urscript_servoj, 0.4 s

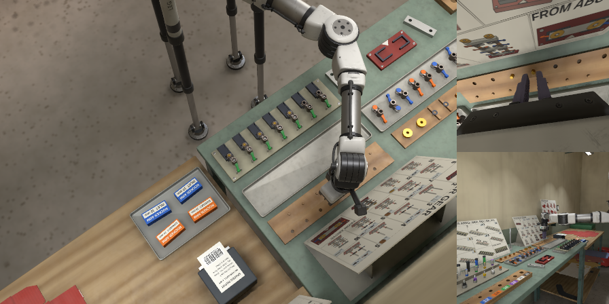R joints -37 85 86 66 -84 -92 -42, 879 40 899, -1 0 -100, 22 -97 0, 16. Torso joints 668. Base. Camera 1161 -326 2236, -36 10 -93, 40 92 -5
servoj([-0.6377, 1.4812, 1.5064, 1.1507, -1.4683, -1.5987, -0.7349])
rq_move(218)
set_torso([0.668])
set_base([0.000, 0.000, 0.0000])

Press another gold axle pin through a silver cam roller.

servoj([-0.6360, 1.4578, 1.5144, 1.1459, -1.4504, -1.5812, -0.7324])
set_base([0.000, 0.000, -0.0001])
